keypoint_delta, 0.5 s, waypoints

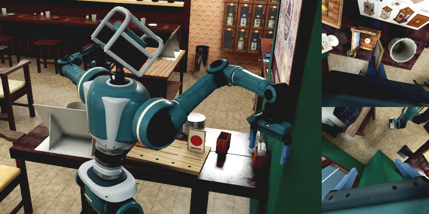R 363 598 980, 0 100 0, -63 0 78, 110. L -332 732 1959, 0 100 0, -98 0 22, 3. Base. Camera 1800, 1 41 91, 100 -3 0

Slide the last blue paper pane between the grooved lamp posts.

R500500500 L500513500504500499495500501 B500500500
